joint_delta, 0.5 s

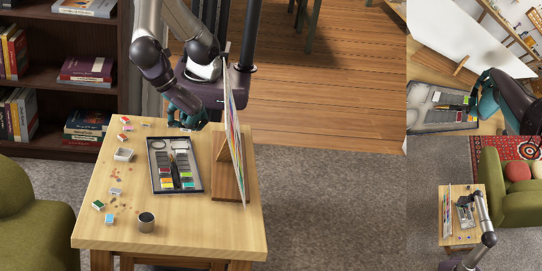R joints 40 44 53 75 4 71 -86, 573 27 131, 0 0 -100, 5 100 0, 14, tips 17 26 106, 17 67 108, 6 45 63, -10 42 56, -22 42 51. Torso joints 546. Base. Camera 1713 166 818, -85 -7 -52, -13 99 9

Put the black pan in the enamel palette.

R516572499571441495342486t500507496i501491496m500500500r500500500l501499501 B500500500
